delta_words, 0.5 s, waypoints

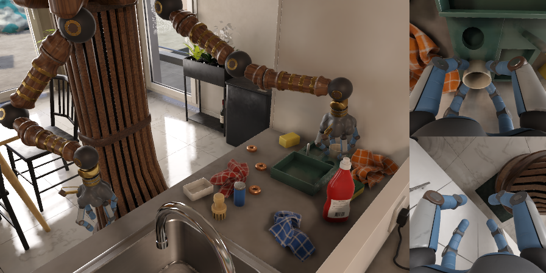R -420 907 1012, 0 100 0, 60 0 80, 70, tips 0 -45 179, 45 0 179, 0 45 179, -45 0 179. L 506 725 1194, 16 97 18, -98 17 -3, 56, tips 0 37 179, 39 0 179, 0 -39 179, -37 0 179. Base. Camera 1686, -1 48 88, 100 3 0

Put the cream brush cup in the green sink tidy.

R near 1 tipaway 0 open 1t500500500i500500500m500500500r500500500 L down 1 tipaway 0 open 12t500508500i508500500m500493500r492500500 B500500500
